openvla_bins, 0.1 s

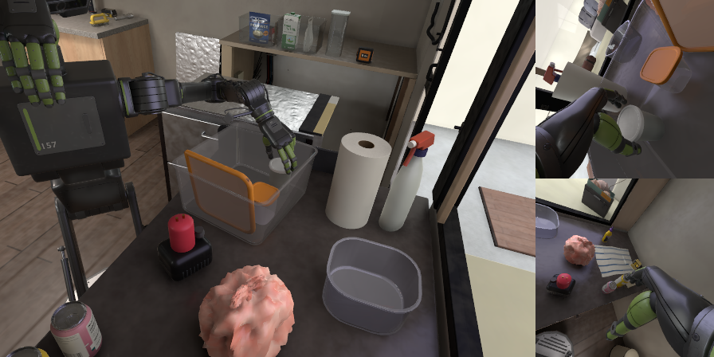R -353 -158 565, -7 80 59, 44 56 -71, 96, tips 15 -12 123, 21 106 124, 4 106 125, -13 107 122, -28 104 102. L 38 -50 1036, 18 74 65, -59 -45 68, 83, tips 15 2 125, 24 -95 126, 6 -96 125, -10 -41 64, -21 -40 58. Camera 676, 7 -80 -59

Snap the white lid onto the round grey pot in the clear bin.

128 128 128 128 128 128 255 128 128 128 128 128 128 128 128 128 128 128 128 128 128 128 129 127 126 124 119 137 220 128 128 128 128 128 128 128 128 128 128 128 128 128 128 128
